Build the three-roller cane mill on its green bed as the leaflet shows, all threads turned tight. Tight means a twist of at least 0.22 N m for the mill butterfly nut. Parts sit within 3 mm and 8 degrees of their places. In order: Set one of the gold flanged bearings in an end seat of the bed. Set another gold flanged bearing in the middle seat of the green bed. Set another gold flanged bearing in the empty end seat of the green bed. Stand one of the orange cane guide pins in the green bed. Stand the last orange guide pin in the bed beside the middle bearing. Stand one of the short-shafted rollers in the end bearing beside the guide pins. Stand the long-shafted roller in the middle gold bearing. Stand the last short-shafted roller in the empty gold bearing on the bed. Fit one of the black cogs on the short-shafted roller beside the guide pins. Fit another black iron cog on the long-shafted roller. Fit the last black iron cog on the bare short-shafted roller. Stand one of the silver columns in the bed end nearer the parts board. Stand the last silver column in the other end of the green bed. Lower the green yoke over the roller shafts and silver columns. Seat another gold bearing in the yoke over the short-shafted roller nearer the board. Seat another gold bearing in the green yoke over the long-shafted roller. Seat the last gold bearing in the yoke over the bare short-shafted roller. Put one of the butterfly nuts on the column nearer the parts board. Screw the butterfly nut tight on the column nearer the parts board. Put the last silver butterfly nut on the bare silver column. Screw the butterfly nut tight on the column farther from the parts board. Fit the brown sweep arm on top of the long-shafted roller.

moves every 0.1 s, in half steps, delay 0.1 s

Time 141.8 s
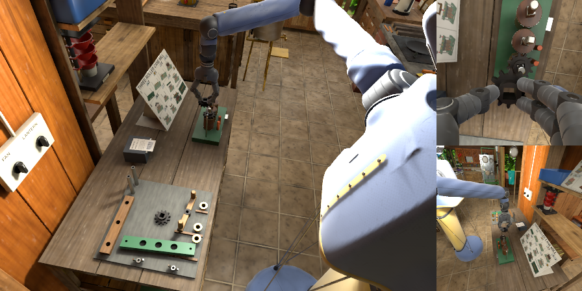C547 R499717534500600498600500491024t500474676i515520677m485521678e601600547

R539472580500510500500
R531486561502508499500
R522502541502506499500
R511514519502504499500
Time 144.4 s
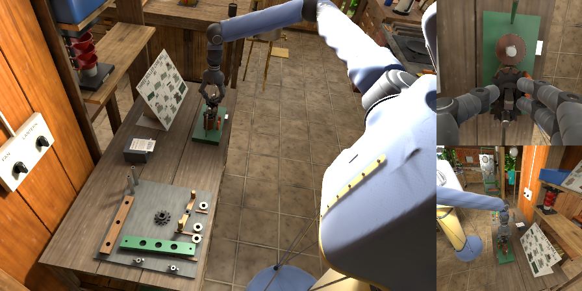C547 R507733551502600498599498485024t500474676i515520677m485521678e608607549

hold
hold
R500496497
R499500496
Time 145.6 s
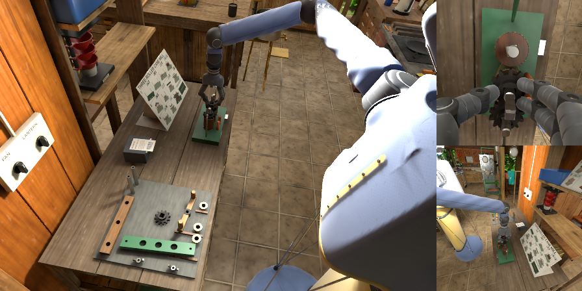C547 R507738551502600498599498485024t500474676i515520677m485521678e606609549

R500506497
R502506496500500503500
R502502496
R503498498
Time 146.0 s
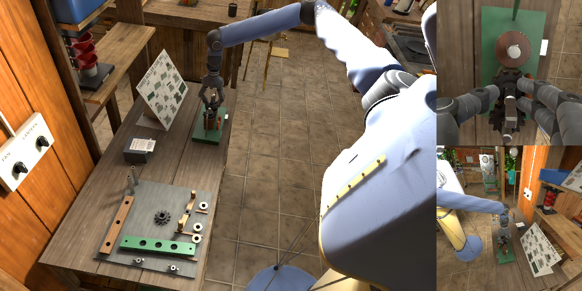C547 R507740551501600498599499485024t500474676i515520677m485521678e606610549

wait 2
R500496497t500521492i500484494m500482493
Rt500508498i500494498m500493498
Rt500499500i500501500m500501500
Rt500498500i500502500m500502500
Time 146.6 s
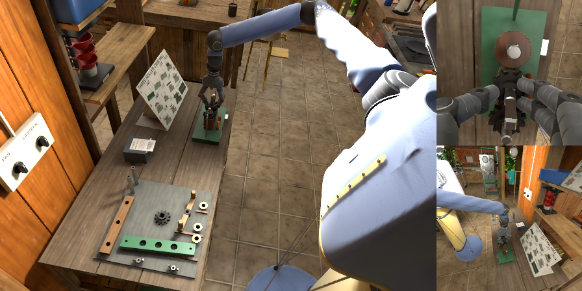C547 R507740551501600498599499485026t500473676i515521678m485522678e606610549

Rt500498500i500503500m500503500
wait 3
R502496496
R502482496
R502464496
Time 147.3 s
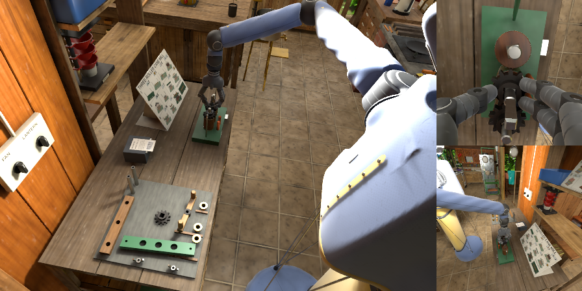C547 R507740551501600498599499485031t500471676i515524678m485525678e607610549

R498440487i500503500m500502500
R493422473t500501500e492472496
R485426444500502497500t500500501i500503500m500502500
R475440417500504497500
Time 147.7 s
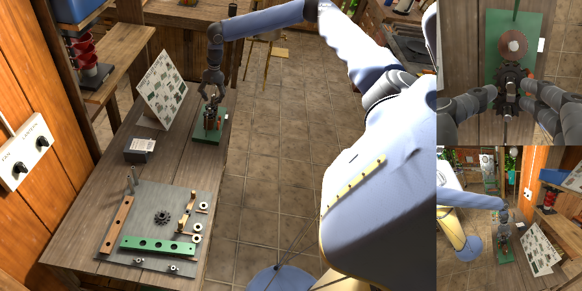C547 R506729549500600498599499485033t500471676i515526678m485527678e608606549

R468468400t500499500m500501500
R467490394499504498500t500501500m500499500e449494487
R468508393i500499500e442500484
R468516393500502500500e438506482
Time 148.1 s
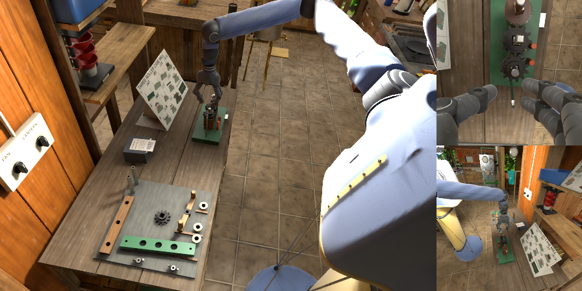C547 R499722526501600499598498482034t500471677i515528678m485527678e597602546

R469522394500502500500e438514482
R469524394500504500500e433516479
R469526394e430512474
R469526394498502501500e432518473
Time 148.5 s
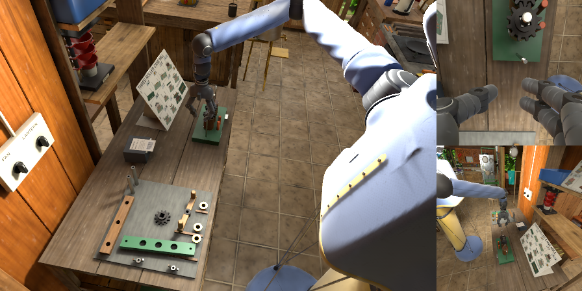C547 R492727506502600499598498480032t500472677i515527678m485527678e586604542

R469524394498504501500e433518471
R470526396e430520466
R470526396500502500500e427522463
R469526394500502500500e423524457
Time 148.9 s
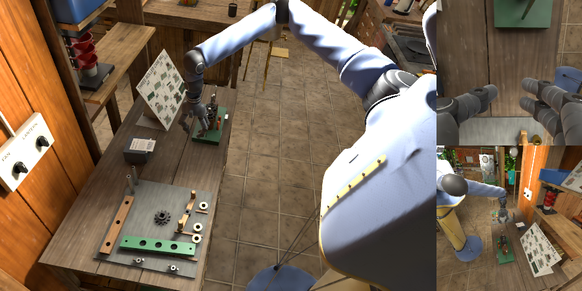C547 R485733484501600499597498478032t500472677i515527678m485527678e570606535

R470526396500504500500e427524456
R470526396e426524452
R470526396498502501500e430526449
R468524395498504501500
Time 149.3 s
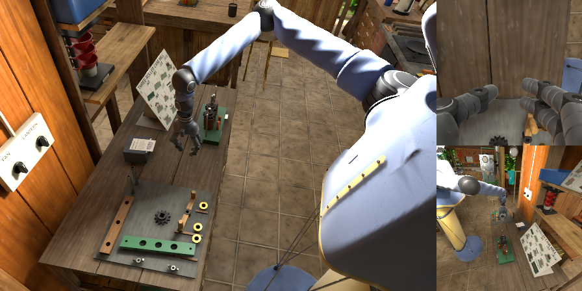C547 R478740462502600499597498476032t500472677i515527678m485527678e553611525

R470528396500504500500
R468524395
R469528394500502500500e430528432
R469526394498504501500e434528431
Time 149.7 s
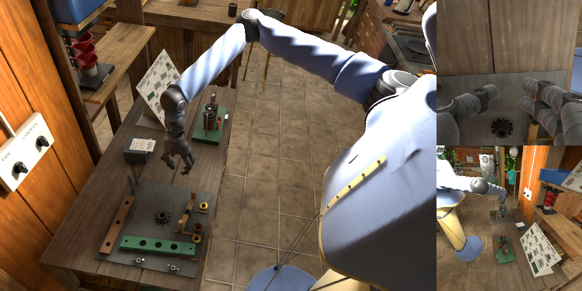C547 R471746439502600499596498474032t500472677i515527678m485527678e537617511

R470526396500504503500e436530427
R470526396501502502500
R470526399501502502500
R472530402500504500500
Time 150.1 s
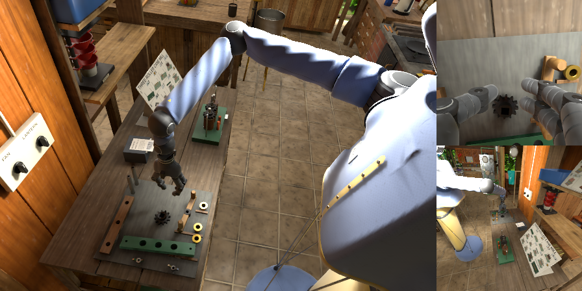C547 R463752417502600500596498471032t500472677i515527678m485527678e523622494

R477530423
R486532446
R493530473
R500526490
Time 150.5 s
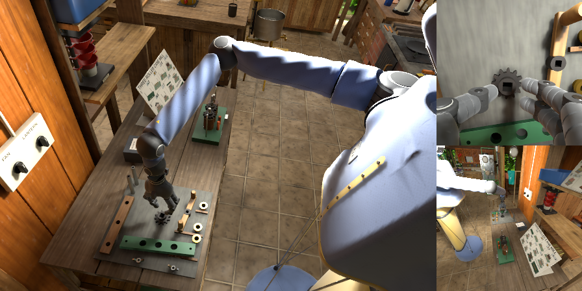C547 R458760400503600500595497469032t500472677i515527678m485527678e514629480

R503514498
R502504499
hold
hold
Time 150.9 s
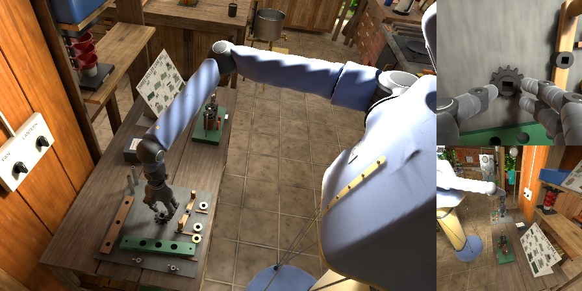C547 R458764399502600499595498469032t500472677i515527678m485527678e514632479

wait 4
R502498499
hold
hold
R503496498
R503504498
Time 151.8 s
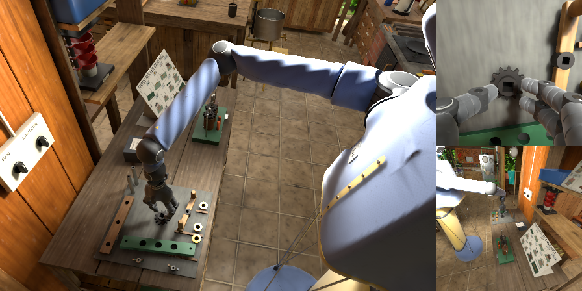C547 R458764399502600499595498469032t500472677i515527678m485527678e514632479

R499522498
R498532497e497520490
R499530496e497520490
R500520497501502502500e499512496
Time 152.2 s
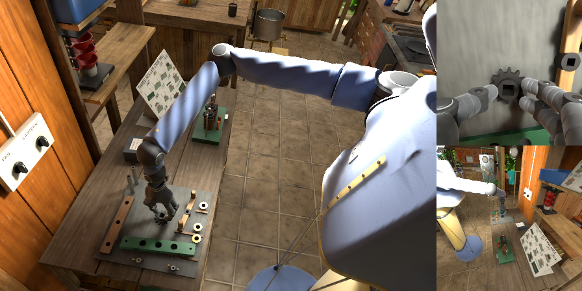C547 R458769399502600499595498470032t500472677i515527678m485527678e513635478

Re500506500
hold
Rt500501500
Ri500496501m500495500
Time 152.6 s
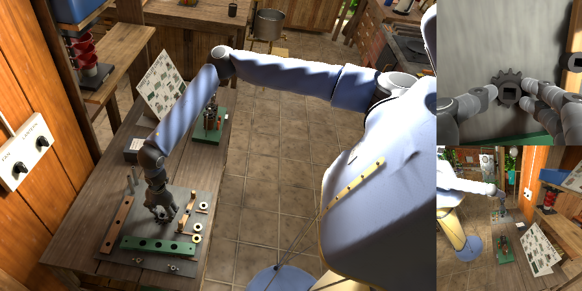C547 R458771399501600500595499469033t500471677i515527678m485527678e513636478

hold
Ri500495500m500495500
Ri500494500m500500499
Ri500494500
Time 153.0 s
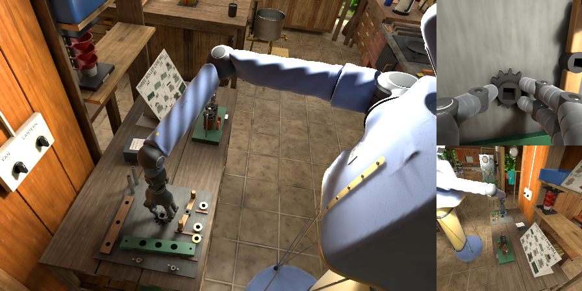C547 R458771399501600500595499469029t500471677i515523679m485524679e513636478

Ri500499499m500498499
Rt500511497i500493497m500491498
Rt500521492i500486494m500483495
Rt500525490i500482493m500481494
Rt500525490i500482493m500481493
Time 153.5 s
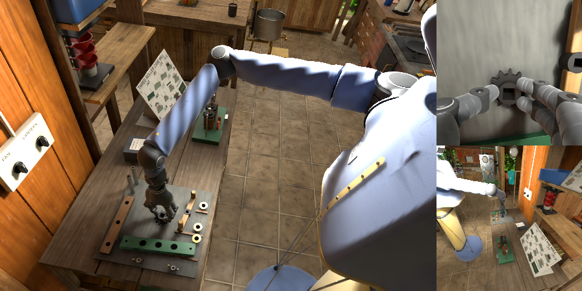C547 R458771399501600500595499469025t500474676i515520678m485522678e513636478

Rt500525490i500482493m500480493
Ri500481493
Rt500526489i500481492
Rm500479492
Rt500527488i500480492
R500490497
R500476497
R502454503500498500500
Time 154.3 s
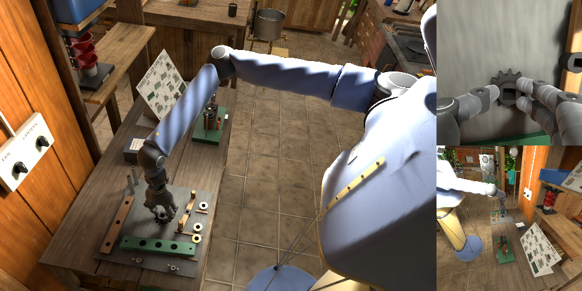C547 R458771399502600500595498469024t500474676i515519678m485522678e513636478

R507432517500496500500e509452523
R513418535500494500500
R520420559500494500500
R527434579499494498500
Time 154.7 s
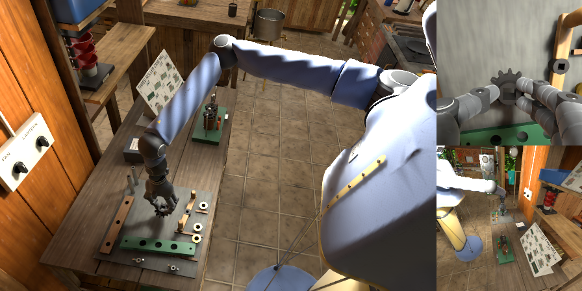C547 R459758404501600500596499471024t500474676i515519678m485522678e516626483

R529446590499494498500
R531456596500494500500
R531462596500494500500
R532466597502492499500e558470564
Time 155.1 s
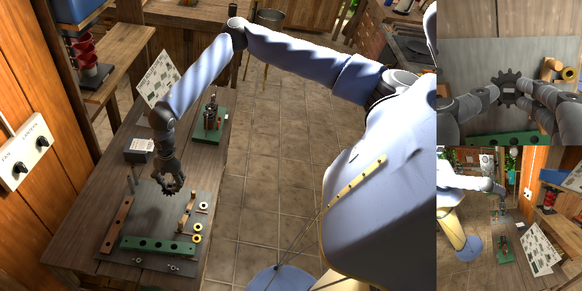C547 R465746423501600499597499476024t500474676i515519678m485522678e527618500

R532470597500492497500e559466563
R532468597499494498500e566472561
R533468599500494500500e571478562
R533470599502494499500e570482558
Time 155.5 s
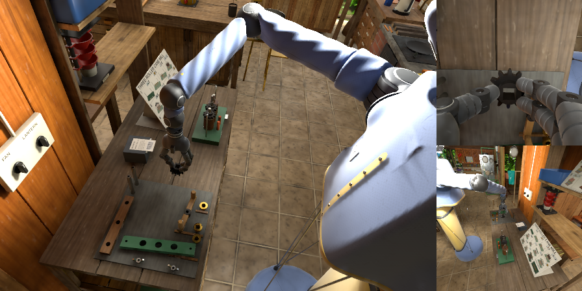C547 R473740448501600499598498481024t500474676i515519678m485522678e546610519

R530464598500494500500e569478552
R532468597500494500500e568480547
R532468597502494499500
R532468597502492499500
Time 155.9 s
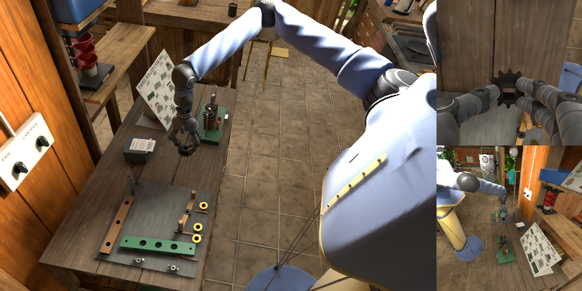C547 R480733470501600498599498486024t500474676i515519678m485522678e561604530

R531468598500492500500
R532468600500494500500
R532468600500494500500e566486531
R532470597502494499500e564484528
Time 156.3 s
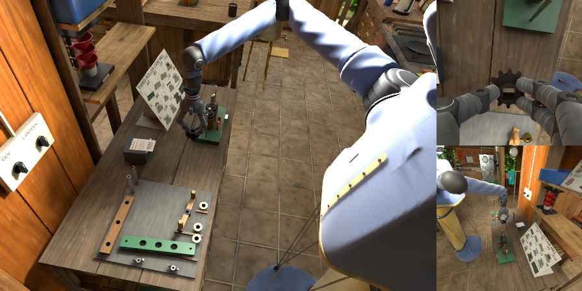C547 R486728489502600498600498491024t500474676i515519678m485522678e574603537

R532468597502494499500e562488525
R532468597502494499500e561492523
R531466598501494502500e558494520
R532470597501494502500e553492516
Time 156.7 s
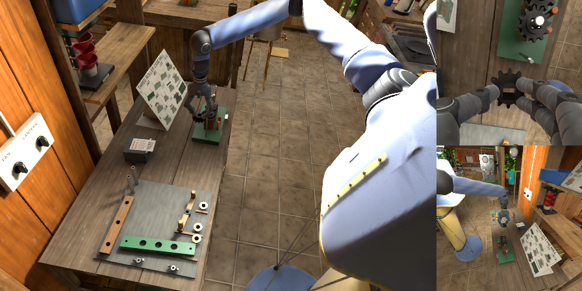C547 R492722512502600498600498496024t500474676i515519678m485522678e589599543

R533468599502494499500
R532468597502492499500
R532470597502492499500
R532472600502494499500
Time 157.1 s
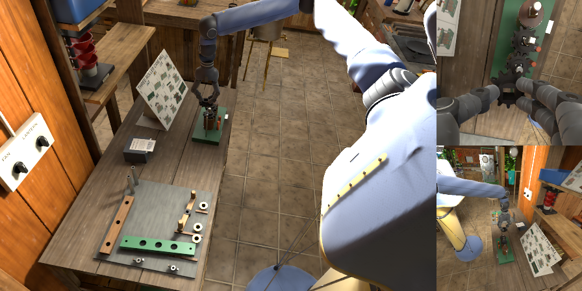C547 R499716534502600498600498501024t500474676i515519678m485522678e601598547

R532478600501494502500e532498507
R531492596501494502500
R532514590502494499500
R524532571502494499500
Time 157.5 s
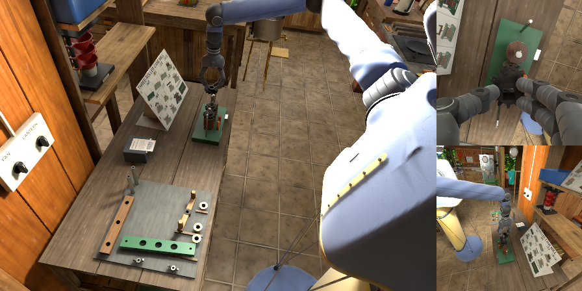C547 R506713556502600497600498506024t500474676i515519678m485522678e610598548

R513546542503496500500
R506546515503498500500
R504534499
R504520495
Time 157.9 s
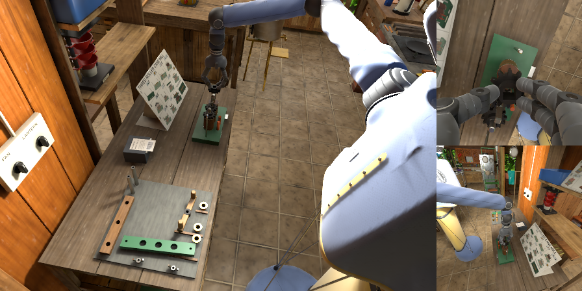C547 R510724567503600497600498510024t500474676i515519678m485522678e609603549

hold
hold
hold
hold
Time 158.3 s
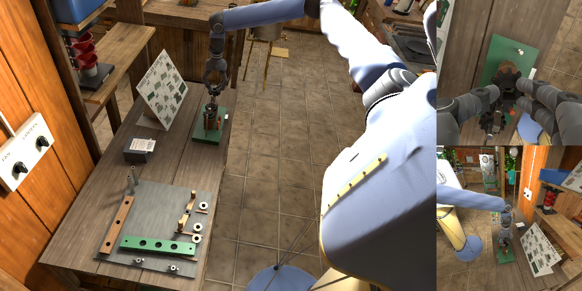C547 R510726567502600498600498509024t500474676i515519678m485522678e610603549

hold
hold
R501494494
R500494493
hold
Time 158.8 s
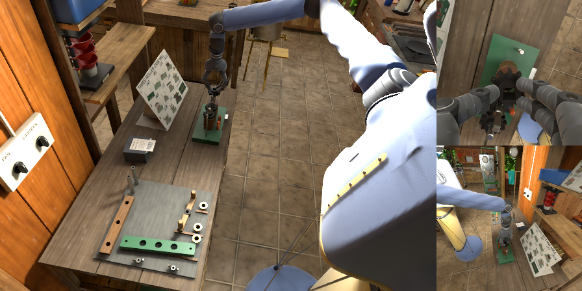C547 R510726567502600498600498509024t500474676i515519678m485522678e610603549

hold
hold
R500496497500502500500
R500500497501506494500
R501504494500506493500
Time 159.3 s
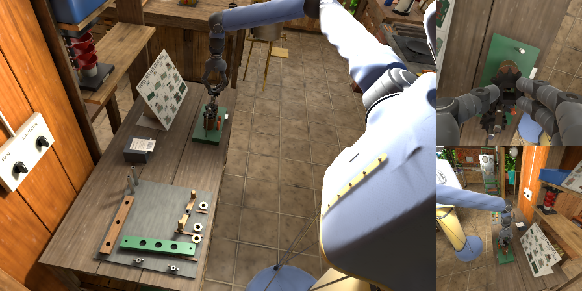C547 R509726567504600498600496507024t500474676i515519678m485522678e608603549

R501506494e474498494
R503506498e486504498
R502504499e489508498
R503506498
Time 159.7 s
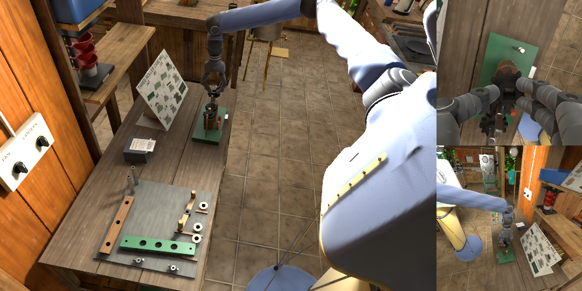C547 R509729566506600498600494506024t500474676i515519678m485522678e606603548

R500504497
R500504497
R500504497
R502504496
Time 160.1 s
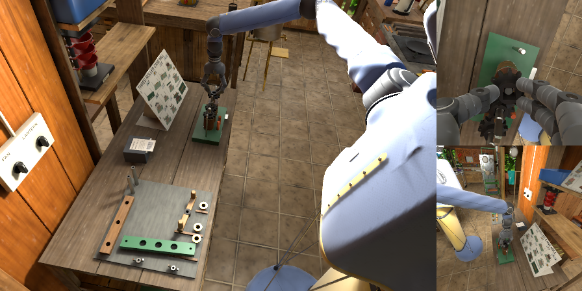C547 R509731567505600498600495506024t500474676i515519678m485522678e605604548

R502506496
R502506496
R502504496
R502504496
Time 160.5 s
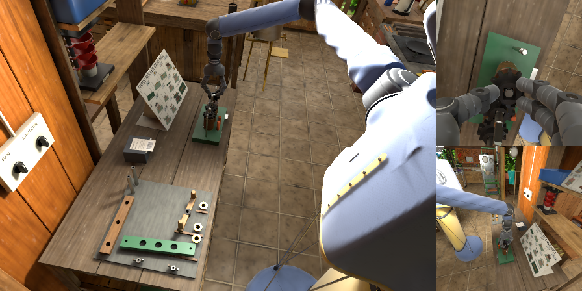C547 R509733567506600498600495506024t500474676i515519678m485522678e604605548

R500504497
R500506497
R500506497
R502506496
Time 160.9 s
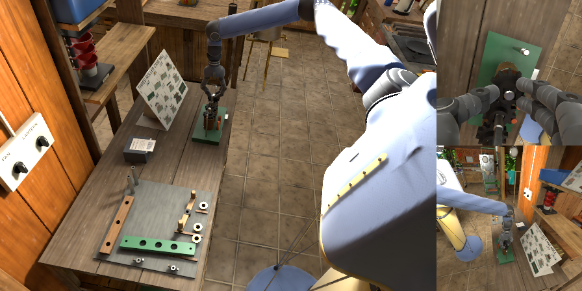C547 R509736567505600498600495506024t500474676i515519678m485522678e604606548

R502504496
R502504496
R502504496
R500506497
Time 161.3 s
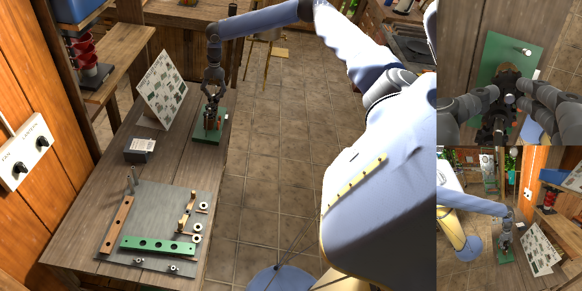C547 R509738566505600498600495506024t500474676i515519678m485522678e603607548

R500506497
R500502497
hold
hold
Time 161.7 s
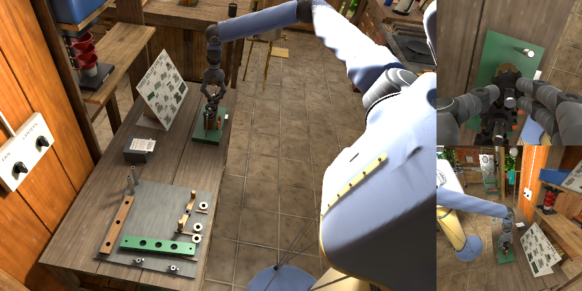C547 R509740567505600498600495506024t500474676i515519678m485522678e603608548

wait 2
R502496496t500515495i500488496m500488496
Rt500501500i500499500m500499500
Rt500499500i500501500m500501500
Rt500498500i500502500m500502500
Rt500497499i500503499m500503499
Rm500502500
Rm500502500
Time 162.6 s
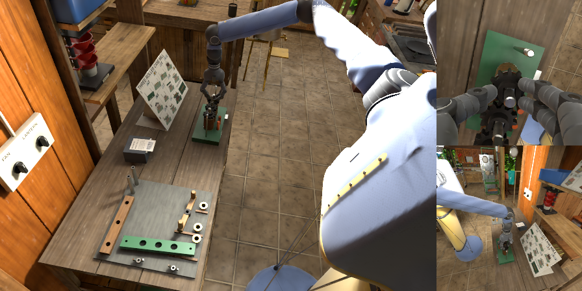C547 R509740566505600498600495506032t500470676i515523677m485525678e603608548

Rt500501500i500505500m500502500
R503490498m500502500
R502476499t500501501
R498456494
R495432486500502500500
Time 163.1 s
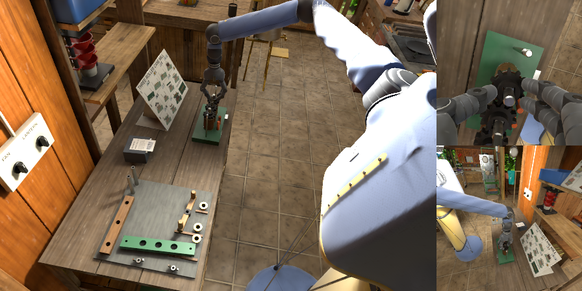C547 R509737567505600498600495506034t500471676i515528678m485527678e604606548

R485422472502504499500e491468494
R470424450502504499500
R454438432502504499500
R446460420499504498500
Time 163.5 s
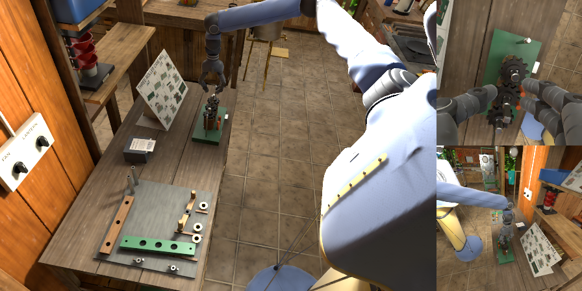C547 R505723561505600498600495504035t500471677i515528678m485527678e604601548

R443478413499504498500t500505500i500496500m500496500
R440490412499504498500e431494478
R442498411500504500500m500496500e432496477
R441504410500504500500i500499500m500499500e431506475
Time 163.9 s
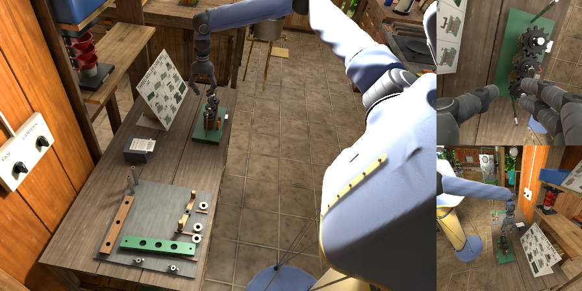C547 R493718543505600498600495501028t500474677i515525678m485525678e592598544

R444508410500504500500t500506498i500496499m500496499e429510472
R442508411500504500500t500501500i500500501m500500501e426508469
R442510411500504500500t500504499i500497500m500497500e428512468
R440510412498504501500t500497501i500500501m500501501e429512465
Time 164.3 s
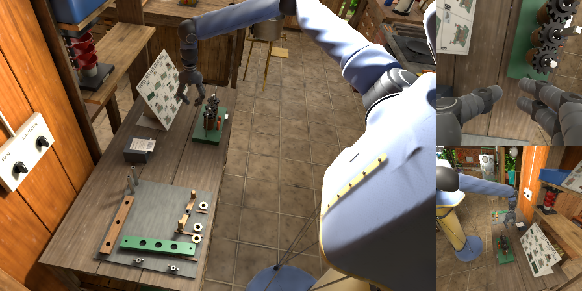C547 R480720524506600499600494498021t500479676i515523677m485522678e577598538

R440510412500504503500
R442510411501504502500m500501500
R444510410500504500500t500499500
R442508411500504500500
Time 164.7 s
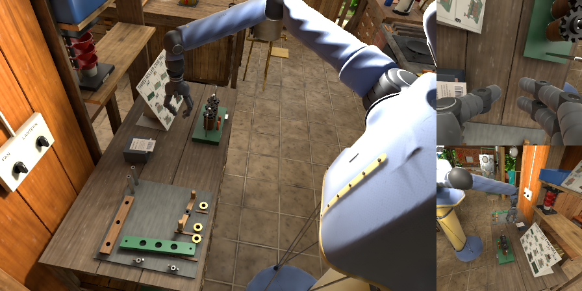C547 R466723506505600499600495494024t500476676i515523678m485523678e562600530

R442510411500504500500
R439510411501504502500e429512445
R440510412501504502500
R442510411500504500500
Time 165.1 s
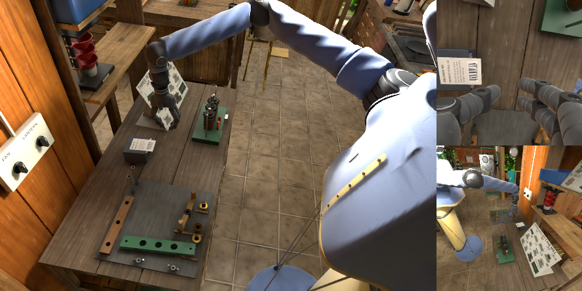C547 R451726485506600499599494491024t500476676i515523678m485523678e542603515

R442510411500504500500
R443508413501504502500
R443510413500504503500
R442510411500504503500
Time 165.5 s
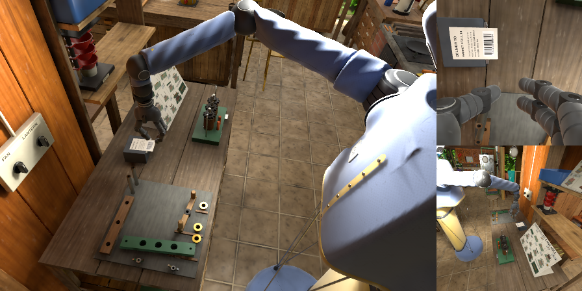C547 R438729466506600499599494488024t500476676i515523678m485523678e528608501

R442510414501504502500e437518417
R444512414501504502500
R452516426
R467524447501502502500
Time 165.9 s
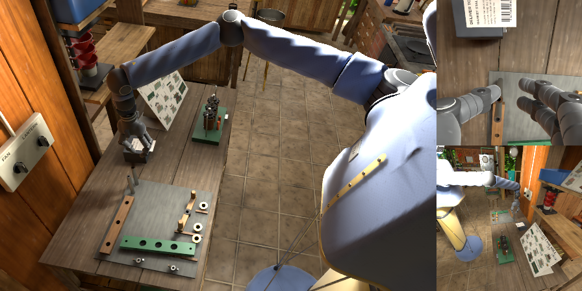C547 R426732450506600499599494485024t500476676i515523678m485523678e518610488

R481526469
R495526486
R501516494
R502506496
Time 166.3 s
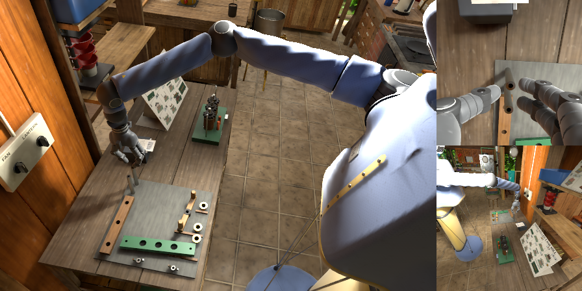C547 R421738442506600499599494484024t500476676i515523678m485523678e513615479

hold
hold
hold
hold
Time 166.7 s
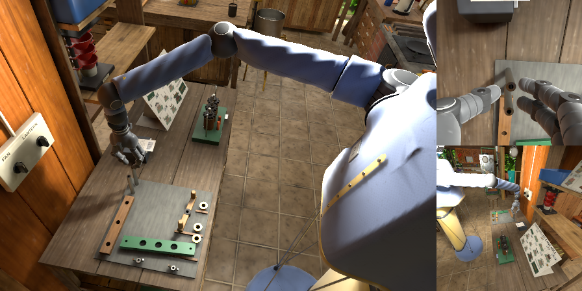C547 R421739442505600499599495484024t500476676i515523678m485523678e513615479

hold
R503498500
R504498499
hold
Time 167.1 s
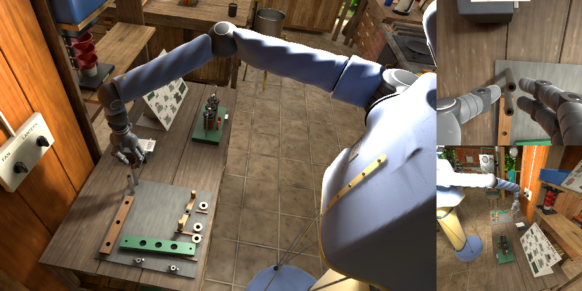C547 R421739442505600499599495484024t500476676i515523678m485523678e513616480

hold
hold
R502512496
R502530496500502500500
R503542498
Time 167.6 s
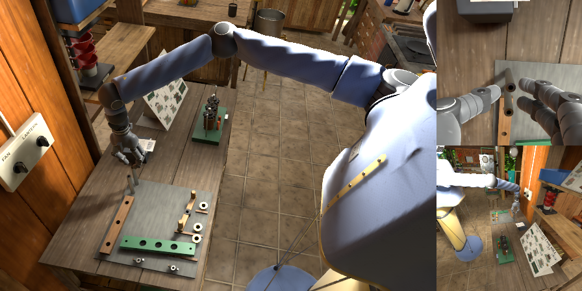C547 R421740442505600499599495484024t500476676i515523678m485523678e513616480

R502546499
R502544499
R502540496
R502526496
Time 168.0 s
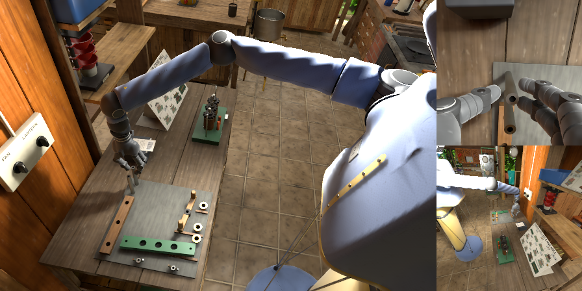C547 R421751442505600499598494484024t500476676i515523678m485523678e512623478

R503516498
R503508498
hold
hold
